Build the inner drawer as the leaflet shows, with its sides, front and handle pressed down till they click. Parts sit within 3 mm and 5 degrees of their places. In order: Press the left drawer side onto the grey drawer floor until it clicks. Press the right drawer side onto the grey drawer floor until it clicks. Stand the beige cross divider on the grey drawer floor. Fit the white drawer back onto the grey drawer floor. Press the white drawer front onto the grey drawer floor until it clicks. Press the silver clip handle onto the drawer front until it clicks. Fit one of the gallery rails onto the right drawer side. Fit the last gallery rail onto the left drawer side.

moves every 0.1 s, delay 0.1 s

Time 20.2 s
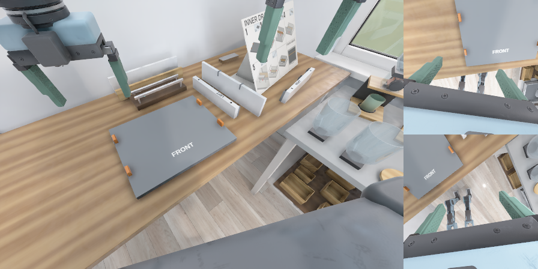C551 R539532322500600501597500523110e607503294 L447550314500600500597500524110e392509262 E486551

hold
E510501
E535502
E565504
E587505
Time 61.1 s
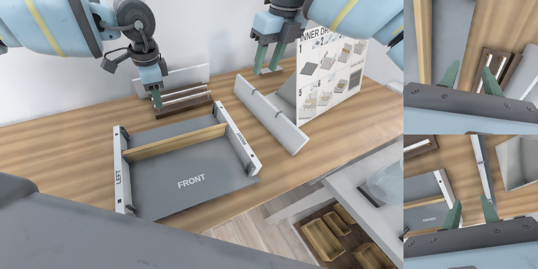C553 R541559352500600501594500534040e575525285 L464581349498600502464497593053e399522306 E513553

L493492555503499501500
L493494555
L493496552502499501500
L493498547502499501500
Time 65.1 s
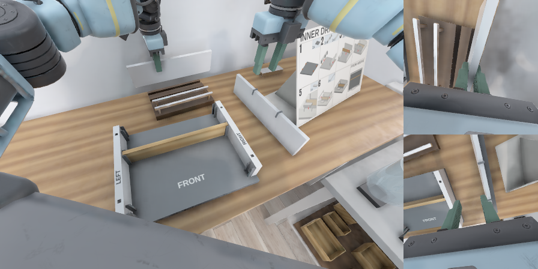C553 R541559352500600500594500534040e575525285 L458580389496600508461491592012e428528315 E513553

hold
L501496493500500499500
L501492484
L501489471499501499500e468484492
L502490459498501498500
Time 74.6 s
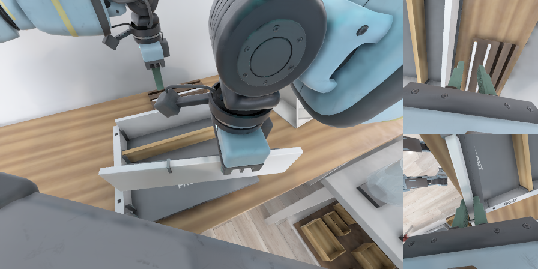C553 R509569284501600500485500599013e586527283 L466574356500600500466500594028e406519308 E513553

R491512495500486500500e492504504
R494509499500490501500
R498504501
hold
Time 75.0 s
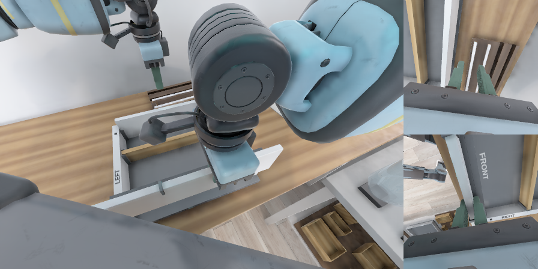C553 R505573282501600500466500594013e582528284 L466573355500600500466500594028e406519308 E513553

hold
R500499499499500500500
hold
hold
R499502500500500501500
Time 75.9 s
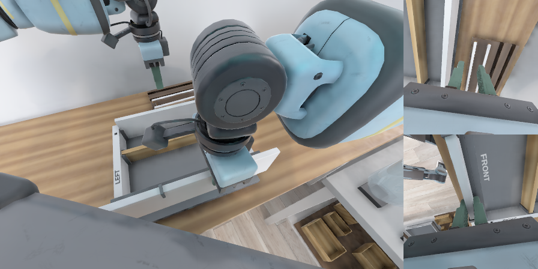C553 R505575282500600500466500594013e583531284 L466573355500600500466500594028e406519308 E513553

R499518501
R500523501
R500526500
R500523499
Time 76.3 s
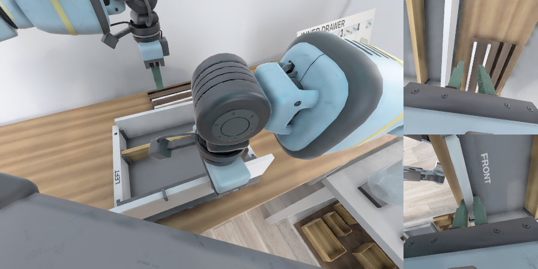C553 R505584282500600500466500594013e583536285 L466573355500600500466500594028e406519308 E513553

R500518499
R500514500
R500516500
R500517500
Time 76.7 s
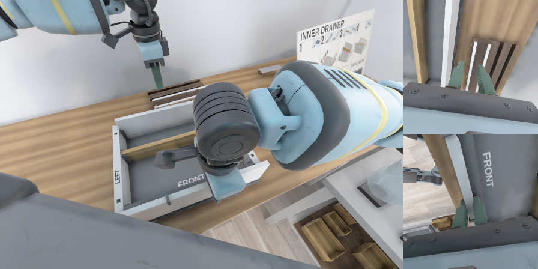C553 R505590283500600501466499594013e583540285 L466573355500600500466500594028e406519308 E513553

hold
R500512500
R500506500
R500501500
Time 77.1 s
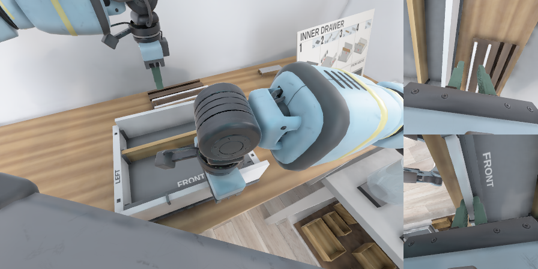C553 R505590283500600500466499594013e583540285 L466573355500600500466500594028e406519308 E513553

R500497500e500494499
R500496500
hold
hold
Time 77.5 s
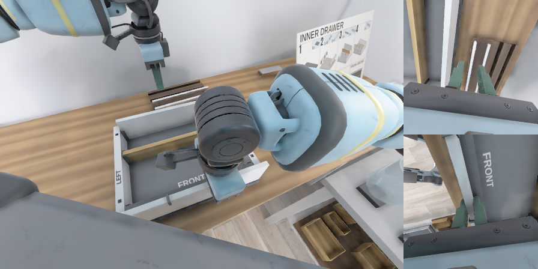C553 R505592283500600500466500594013e583540285 L466574356500600500466500594028e406519308 E513553

hold
E498500
E485496
E462489
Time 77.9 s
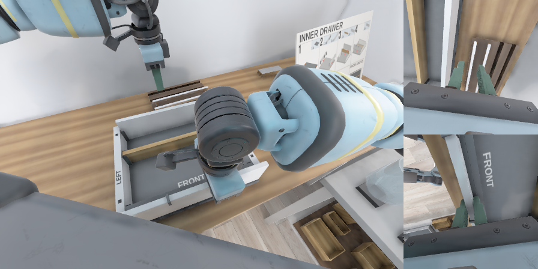C553 R505592283500600500466500594013e583540285 L465575356500600500466500594028e406520308 E512553

E431480
E399471
E372464
E353458
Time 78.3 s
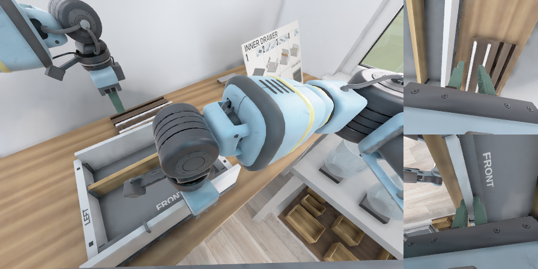C548 R490593281500600500439500579013e563542307 L430576338500600499439500579028e388521275 E495548

E343455
E342455
E350457
E367462
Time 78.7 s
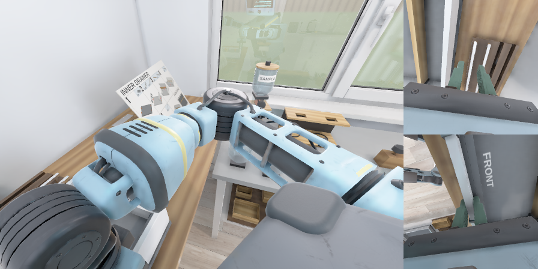C537 R462597263500600500403500524013e503546329 L379580271500600499403500524028e385525194 E457537

E392469
E424478
E457488
hold
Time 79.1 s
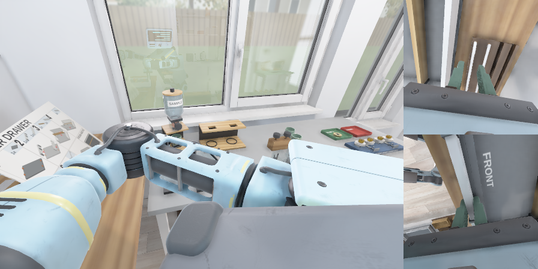C529 R451599242500600500402500480013e460548319 L373583213500600500402500479028e412527147 E431529

hold
hold
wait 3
E503500
E515503
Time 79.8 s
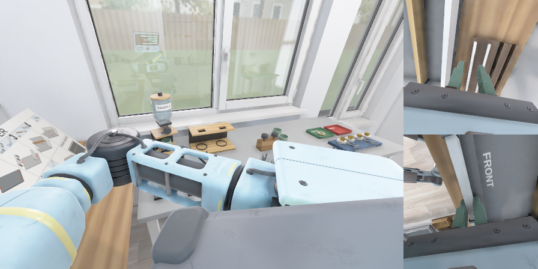C529 R451600240500600500403500476013e456548318 L374583208500600500403500475028e416528144 E428529

E538507
E566513
E595519
E620525
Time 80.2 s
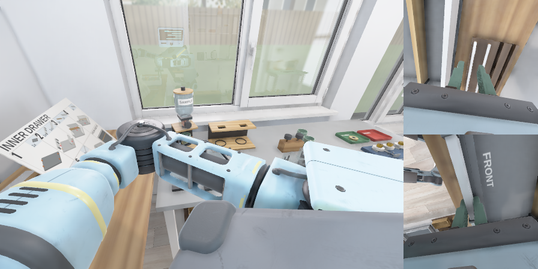C531 R453599248500600500400500493013e472548324 L372582230500600500400500493028e402527160 E439531

E642529
E658532
E669534
E673535
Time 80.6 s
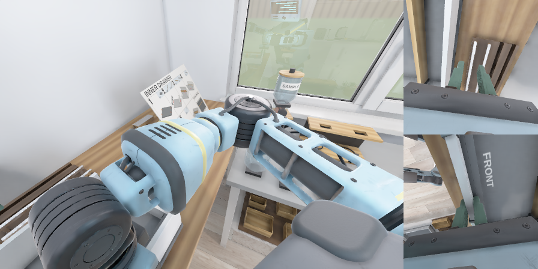C538 R473596272500600500414500551013e532545323 L396580304500600499414500551028e380524229 E473538

E670535
E661533
E646530
E625525
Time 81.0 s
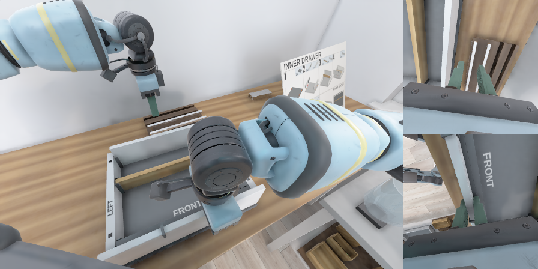C546 R507593281500600500470500595013e585542280 L471577356500600500470500595028e409522310 E515546

E599520
E570514
hold
hold
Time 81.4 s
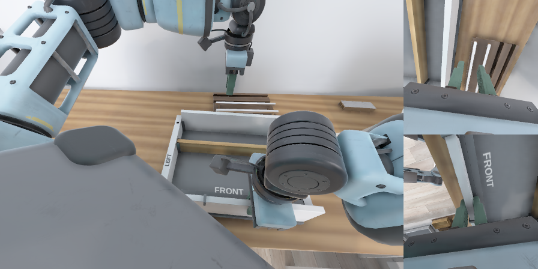C551 R527592275500600500511500599013e598541242 L524575358499600500511500599028e449520342 E539551

hold
hold
hold
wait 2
R500498500500500499519 L499494498
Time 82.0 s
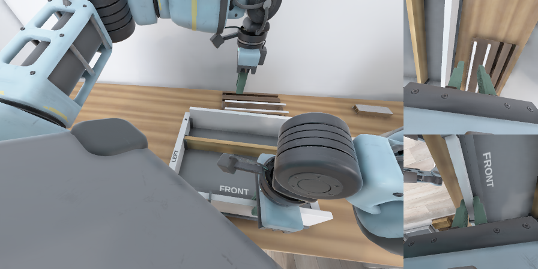C552 R528592274500600500515500599013e598541239 L528575357499600500515500599028e453520343 E541552

R500496500 L497486495
R500490500 L494475489
R500486499 L491467484
R500475500 L489463480
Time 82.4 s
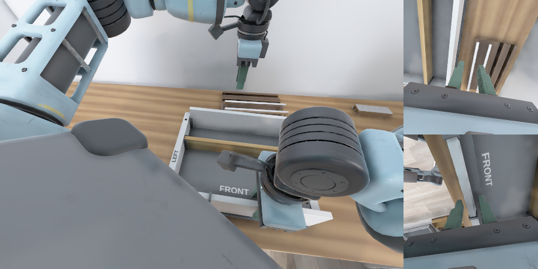C552 R528589274500600501515499599032e598539239 L527568353500600500515500599028e452518343 E541552

R500465500 L489466480
R500459500 L491482485
R500460500 L495498491
L498504496
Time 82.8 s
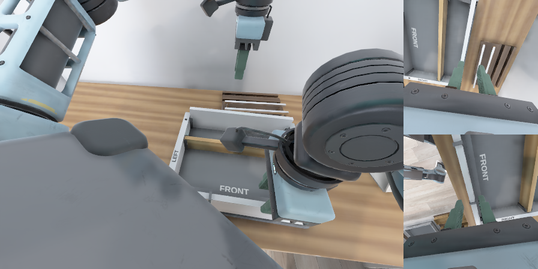C552 R528574274501600501515499599032e597532239 L523557346500600500515500599028e447512342 E541552

R500499500
hold
hold
R500501500
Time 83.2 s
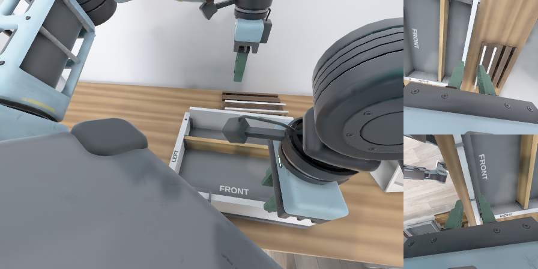C552 R528571274501600500515500599032e596530239 L522558346500600500515500599028e447512342 E541552

hold
hold
hold
B502498496
B506494485
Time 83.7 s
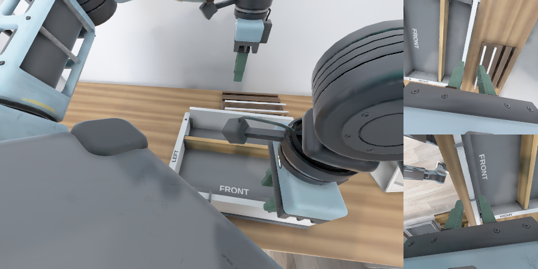C552 R528572274501600500515500599032e597530239 L522558346500600500515500599028e447512342 E541552

B511488469
B517481453
B522476441
B524473433
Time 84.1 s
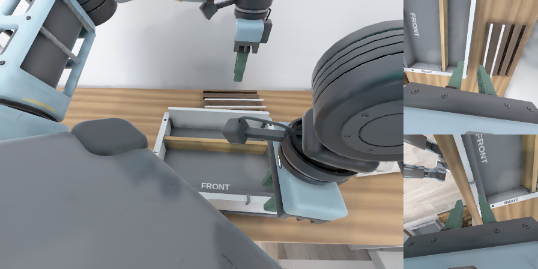C552 R528572274501600500515500599032e595530241 L523558346500600500515500599028e442512341 E541552

B525472431
B524472433
B522475439
B518479449
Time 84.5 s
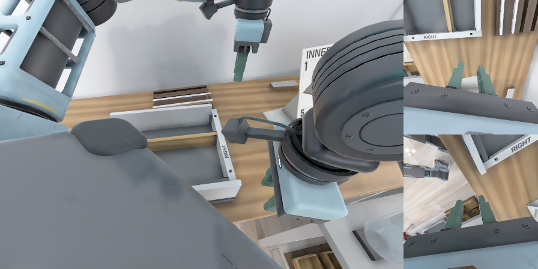C552 R528572274501600500515500599032e594530241 L522558346499600500515501599028e442512341 E541552

B513485462
B507492478
B504497490
B507498487
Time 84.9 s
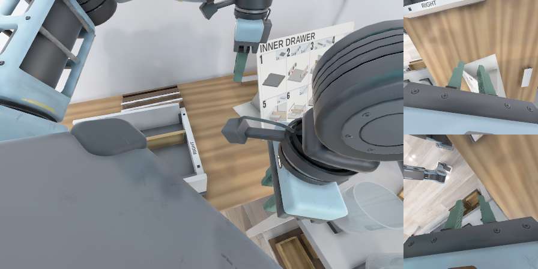C552 R528572274500600500515500599032e596530239 L522558346499600500515500599028e446512341 E541552

B514496472
B523492455
B530489442
B534487433
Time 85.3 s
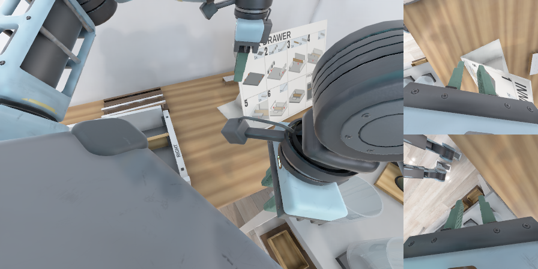C552 R528572274501600500515499599032e595530241 L523558346500600500515500599028e443512340 E541552

B535486430
B534486432
L500500499 B531488437
B526490446
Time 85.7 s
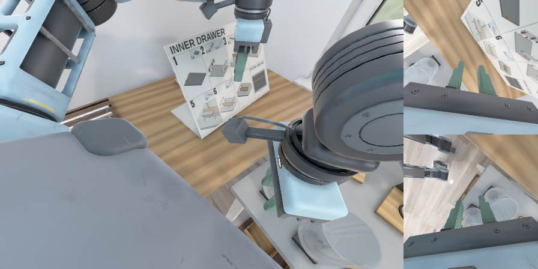C552 R528572274501600500515500599032e594530241 L522558346499600500515500599028e442512340 E541552

B520493459
B512496476
B504498491
R498499499
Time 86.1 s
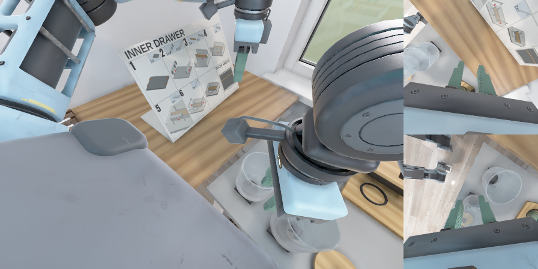C552 R528572274500600500515500599032e596530239 L522558346499600500515501599028e446512341 E541552

hold
hold
hold
hold
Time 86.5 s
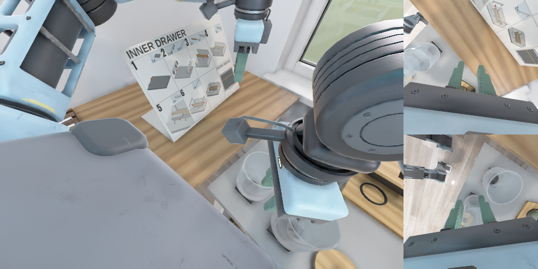C552 R528572274501600500515500599032e597530239 L522558346500600500515500599028e447512342 E541552

hold
L499492500
L499482503500499500500
L496469510500497500500
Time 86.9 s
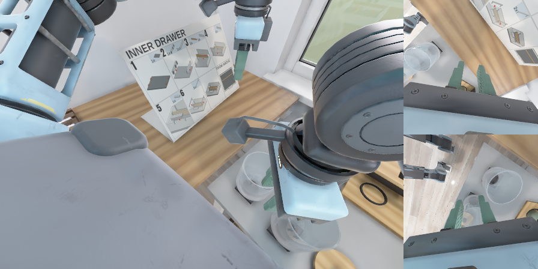C552 R528572274501600500515500599032e597530239 L522555346500600500515500599028e447512341 E541552

L492461518500496500503
L486463528500494500500
L480469536500493500505
L475478542500493500500
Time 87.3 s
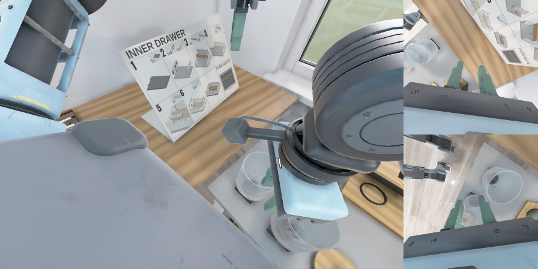C552 R528572274501600500515500599032e597530239 L518541355500600499507501600036e446508340 E541552

L472484543500493500505e492497499
L469490543501492501500e492497499
L467492542501492500505e491499500
L465496539501492500500e490502501
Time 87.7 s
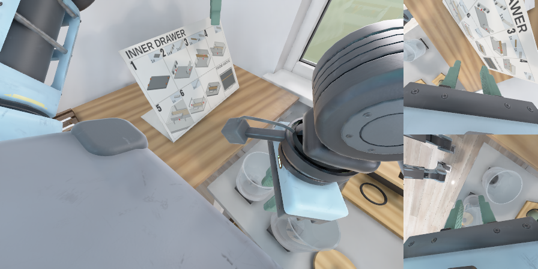C552 R528572274501600500515500599032e597530239 L505534373500600499496501600046e443506339 E541552

L462499537500491500505e489503501
L459502535500490500500
L457503532501490500506
L454506528501490501500
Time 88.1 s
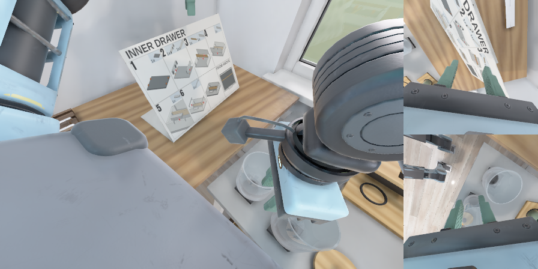C552 R528572274501600500515500599032e597530239 L488534389500600499483501598056e438508340 E541552

L452509524500490501505
L452512519500489500500
L451515514501489500500
L451519509501489500500
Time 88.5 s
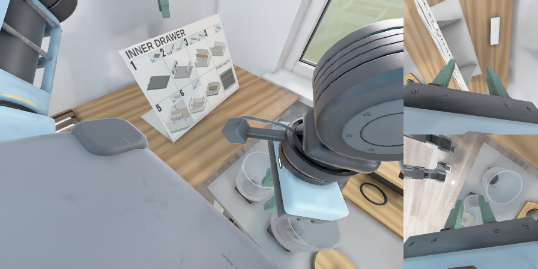C552 R528572274501600500515500599032e597530239 L468538398500600499467501594062e429511340 E541552

L453525506500489500500
L459532504500489500500
L465539503500490500500
L473544504500491500500e474519494
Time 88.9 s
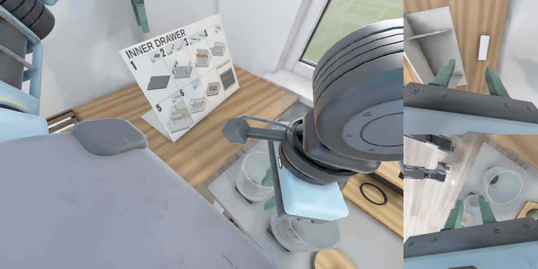C552 R528572274501600500515500599032e597530239 L449550401500600500452500588062e414519338 E541552

L481549507500493500500
L490550511500494500500
L496551515500495500500
L502550518500496500500
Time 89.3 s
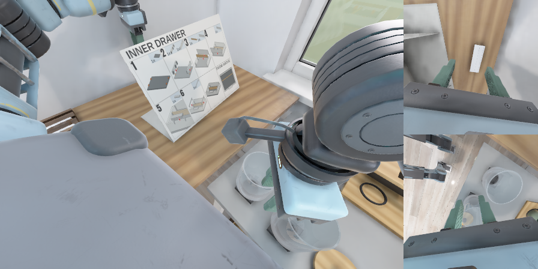C552 R528572274501600500515500599032e597530239 L441571404500600500443500582062e406527337 E541552

L505550520500497500500
L507547521500498500500
L508543521
L508533517501499500500
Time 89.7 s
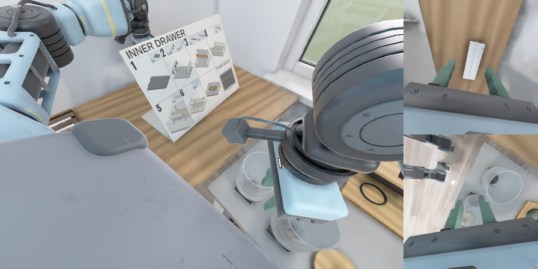C552 R528572274501600500515500599032e597530239 L443592413500600499440501580062e414534341 E541552

L506521512
L503509506
hold
L499500500
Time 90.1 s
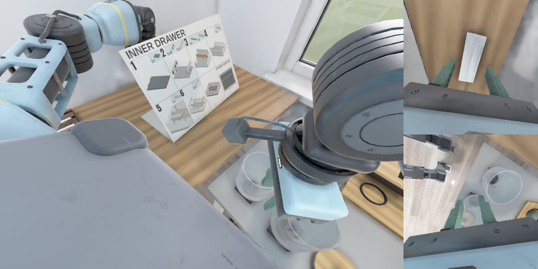C552 R528572274501600500515500599032e597530239 L445600417500600500439500579062e422538344 E541552

hold
L500500500
hold
L501503500
L501507501500499499500
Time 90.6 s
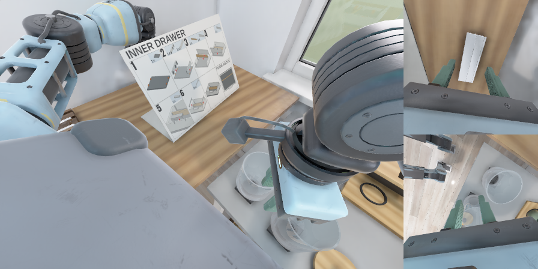C552 R528572274501600500515500599032e597530239 L445600417500600500439500579062e422538344 E541552

L501513501
L501519500
L501521500
L501517500
